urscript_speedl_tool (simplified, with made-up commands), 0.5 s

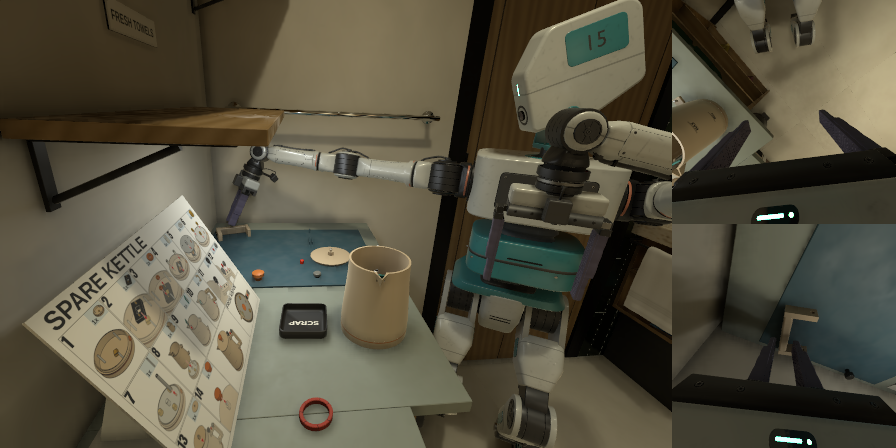R -349 403 1073, -39 90 -19, 44 0 -90, 30. L 358 280 502, 0 100 0, 92 0 -40, 128. Base. Camera 1261, 2 35 94, 100 -5 0

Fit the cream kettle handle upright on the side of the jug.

right: speedl(in_tool([0.024, 0.000, 0.051, 0.00, 0.00, 0.00]), a=5)
right: rq_move(195)
left: speedl(in_tool([0.000, 0.000, 0.000, 0.00, 0.00, 0.00]), a=5)
left: rq_move(0)
set_base([0.000, 0.000, 0.000])
